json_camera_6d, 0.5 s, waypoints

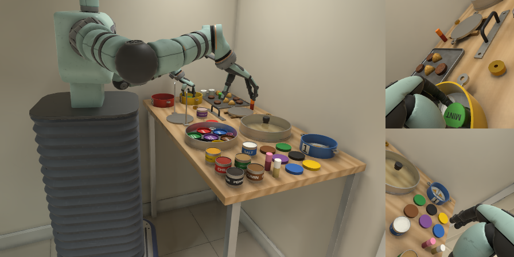R 143 -100 920, -3 92 38, 98 -4 18, 81, tips 13 -10 103, 18 89 104, 3 90 105. L -22 -177 1641, -2 95 30, -100 -1 -6, 21, tips 13 -15 104, 12 -61 105, 5 -37 56. Base. Camera 503, 3 -92 -38
{"right": {"position": [0.143, -0.100, 0.920], "rotation": [-0.187, -0.383, 0.905, 0.982, -0.043, 0.184], "gripper": 0.081, "thumb": [0.013, -0.010, 0.103], "index": [0.018, 0.089, 0.104], "middle": [0.003, 0.090, 0.105]}, "left": {"position": [-0.022, -0.177, 1.641], "rotation": [0.055, 0.299, -0.953, -0.998, -0.006, -0.059], "gripper": 0.021, "thumb": [0.013, -0.015, 0.104], "index": [0.012, -0.061, 0.105], "middle": [0.005, -0.037, 0.056]}, "base": [0.000, 0.000, 0.000]}

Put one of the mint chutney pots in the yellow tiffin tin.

{"right": {"position": [0.143, -0.100, 0.920], "rotation": [-0.187, -0.384, 0.904, 0.982, -0.043, 0.184], "gripper": 0.081, "thumb": [0.013, -0.010, 0.103], "index": [0.018, 0.089, 0.104], "middle": [0.003, 0.090, 0.105]}, "left": {"position": [-0.022, -0.177, 1.641], "rotation": [0.055, 0.299, -0.953, -0.998, -0.005, -0.059], "gripper": 0.026, "thumb": [0.013, -0.012, 0.104], "index": [0.013, -0.064, 0.105], "middle": [0.006, -0.037, 0.056]}, "base": [0.000, 0.000, 0.000]}
